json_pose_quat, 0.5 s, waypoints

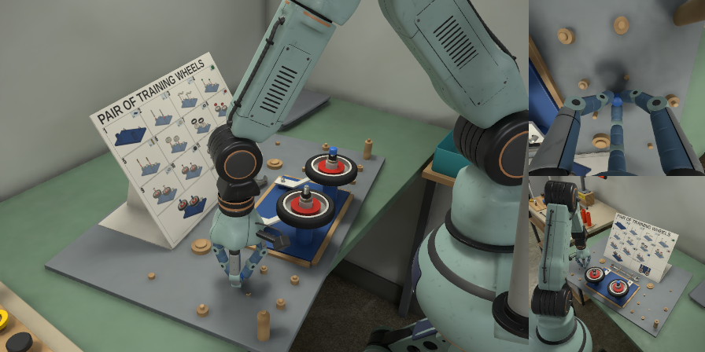R 340 229 36, 0 0 -100, 64 77 0, 12, tips 0 -13 146, 12 7 146, -12 7 146. Base. Camera 35 789 644, 35 -77 -53, -91 -42 0
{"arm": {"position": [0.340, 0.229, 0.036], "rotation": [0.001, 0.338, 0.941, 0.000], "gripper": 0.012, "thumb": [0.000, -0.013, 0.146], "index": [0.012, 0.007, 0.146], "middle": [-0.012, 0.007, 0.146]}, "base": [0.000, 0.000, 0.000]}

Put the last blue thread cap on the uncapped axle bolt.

{"arm": {"position": [0.322, 0.187, 0.111], "rotation": [0.000, 0.338, 0.941, -0.001], "gripper": 0.000, "thumb": [0.000, -0.005, 0.142], "index": [0.001, 0.001, 0.140], "middle": [-0.001, 0.001, 0.140]}}
